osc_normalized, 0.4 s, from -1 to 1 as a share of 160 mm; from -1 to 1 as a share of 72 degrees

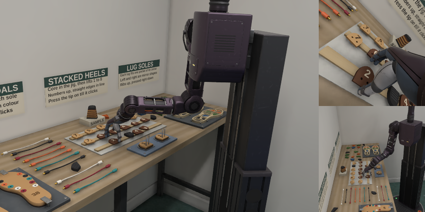R 395 -272 36, 0 0 -100, 69 -72 0, 67, tips 13 0 105, 20 79 106, 5 79 106, -8 34 56, -18 33 50. Base. Camera 363 1028 601, -12 -95 -30, -99 11 5

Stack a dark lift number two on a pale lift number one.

[-0.007, -0.007, -0.068, 0.000, 0.000, 0.007, -0.30, 0.000, 0.033, 0.000, 0.000, -0.030, 0.000, 0.000, -0.040, 0.000, 0.000, 0.000, 0.000, 0.000, 0.000, 0.000, 0.000, 0.000, 0.000]
